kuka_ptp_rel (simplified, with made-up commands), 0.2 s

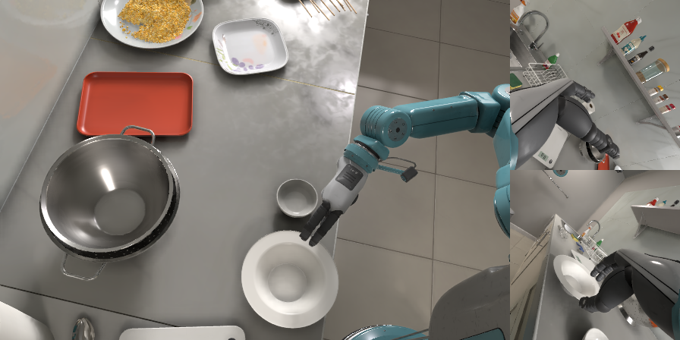R joints -46 49 50 136 110 -45 -48, 335 -318 87, 37 34 -87, 63 59 50, 47, tips 15 16 124, 21 78 126, 4 78 126. L joints 97 28 -27 127 58 -94 146, 428 64 526, 35 -94 1, -91 -33 25, 96, tips 15 12 123, 21 -106 124, 4 -106 125. Torso joints 305. Camera 549 -45 886, -13 -45 -88, -99 14 7

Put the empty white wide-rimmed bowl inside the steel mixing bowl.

R: PTP_REL {A1 -0.45, A2 -1.63, A3 -1.04, A4 0.72, A5 -0.39, A6 0.03, A7 -1.57}
R: GRIP(47.2)
